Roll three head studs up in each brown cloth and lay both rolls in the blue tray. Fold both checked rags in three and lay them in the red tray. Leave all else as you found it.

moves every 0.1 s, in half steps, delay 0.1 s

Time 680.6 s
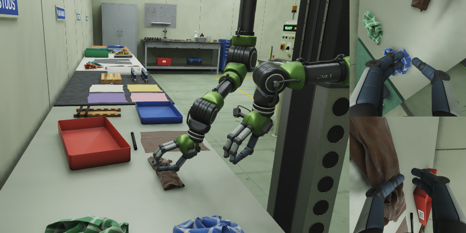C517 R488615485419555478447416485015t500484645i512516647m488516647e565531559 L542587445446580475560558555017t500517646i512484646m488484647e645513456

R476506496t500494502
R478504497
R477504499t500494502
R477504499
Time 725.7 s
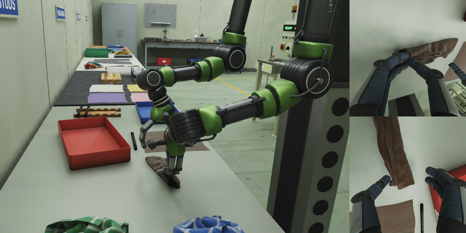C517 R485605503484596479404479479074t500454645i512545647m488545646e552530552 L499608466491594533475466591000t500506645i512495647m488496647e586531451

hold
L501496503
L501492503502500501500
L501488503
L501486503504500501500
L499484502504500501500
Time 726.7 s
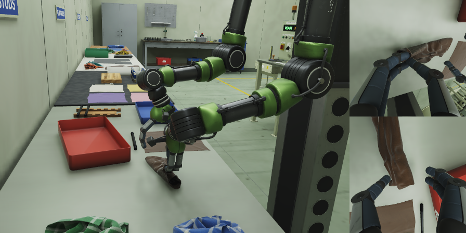C517 R485605503484596479404479479074t500454645i512545647m488545646e552530552 L498605466490593536475463589000t500506645i512495647m488496647e587531451

L502488501
L502492501502500501500
hold
hold
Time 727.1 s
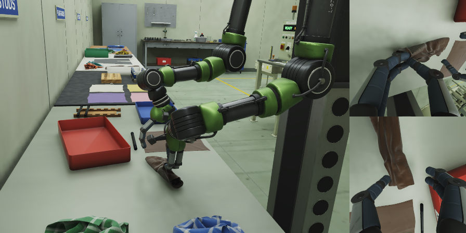C517 R485605503484596479404479479074t500454645i512545647m488545646e552530552 L498604466490592537475461589000t500506645i512495647m488496647e587531451

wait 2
L504502499
L506508500498500499500
L511514499496500499500
L515520499
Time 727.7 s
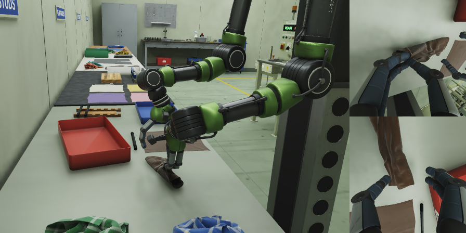C517 R485605503484596479404479479074t500454645i512545647m488545646e552530552 L499604466490592537475461589000t500506645i512495647m488496647e588531451

L520524498494500498500
L520528498494500500500
L521528499494500500500
L521530499492500497500
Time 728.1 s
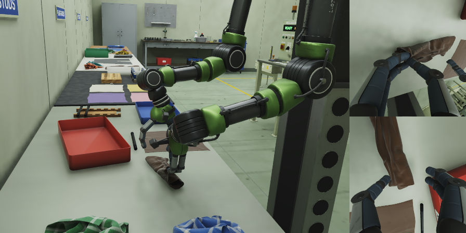C517 R485605503484596479404479479074t500454645i512545647m488545646e552530552 L501608466490593535475463590000t500506645i512495647m488496647e588531452

L521528499492500497500
L520528498492500497500
L520528498492500499500
L520526498490500499500
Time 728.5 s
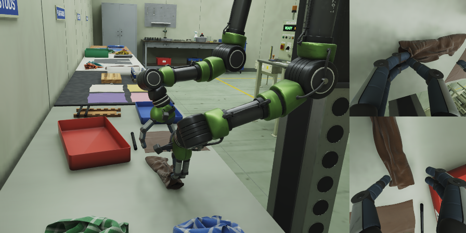C517 R485605503484596479404479479074t500454645i512545647m488545646e552530552 L504612465491594532475467591000t500506645i512495647m488496647e590531452

L517522499
L513518500494500498500
L509512499496500499500
hold
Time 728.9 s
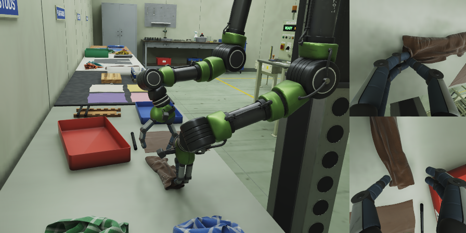C517 R485605503484596479404479479074t500454645i512545647m488545646e552530552 L506616465492596528474471592000t500506645i512495647m488496647e591531452

hold
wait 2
Lt500482490i500516492m500516491
Lt500495496i500504496m500504496
Lt500510500i500490499m500489499
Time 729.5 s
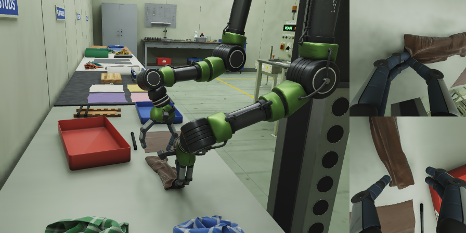C517 R485605503484596479404479479074t500454645i512545647m488545646e552530552 L507617465493596527474472593000t500506644i512495647m488496647e591531452

Lt500515501i500489499m500485500
Lt500517502i500484501m500483501
Lt500509501i500490501m500490500
Lt500503500i500495501m500496500
